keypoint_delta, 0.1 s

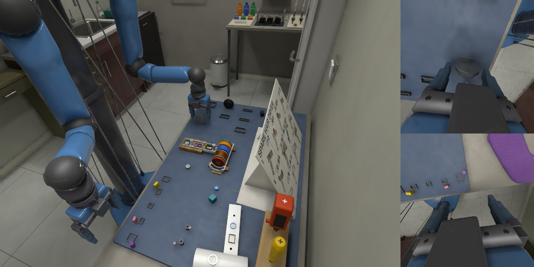R -319 584 293, 0 100 0, -35 0 -94, 94. L -50 675 861, 0 100 0, -93 0 36, 74. Base. Camera 1566, -5 68 74, 100 8 0

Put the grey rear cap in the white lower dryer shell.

R500500500 L500503500521499492478499508 B500500500
